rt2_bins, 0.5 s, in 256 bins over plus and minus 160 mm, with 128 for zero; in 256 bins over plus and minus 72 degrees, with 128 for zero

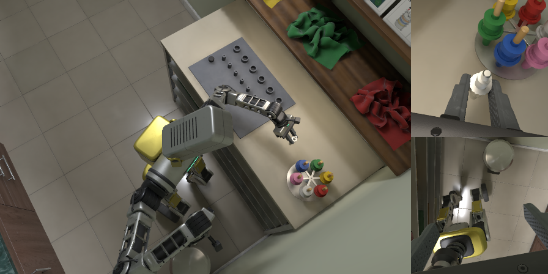R 280 -189 474, 0 0 -100, 0 -100 0, 110. L 400 430 151, 71 -2 -71, -3 -100 0, 24. Base. Camera 328 -242 1666, -18 27 -95, 82 57 1

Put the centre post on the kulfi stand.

0 128 128 128 128 128 128 0 171 107 187 128 128 117 228 128 128 128
